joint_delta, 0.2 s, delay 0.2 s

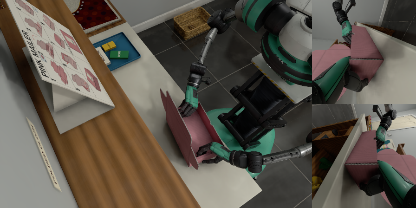R joints 3 42 -27 118 37 -32 -53, 467 -123 828, 70 -4 -72, 21 97 14, 7, tips 13 34 124, 21 56 124, 4 56 125, -13 59 122, -27 61 109. L joints 9 21 -12 103 65 -58 -101, 507 110 827, 67 -17 -73, 10 99 -13, 6, tips 13 -35 123, 21 -56 124, 4 -56 126, -13 -60 121, -28 -61 110. Torso joints 276. Base. Camera 876 307 1884, -27 -43 -86, -86 52 1

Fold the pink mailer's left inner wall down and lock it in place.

R581552430448630563410493t501516495i500497499m501494497r500499499l499499500 L472494510518484534500494t503486496i500504499m501508497r500502499l501503499 B500500500
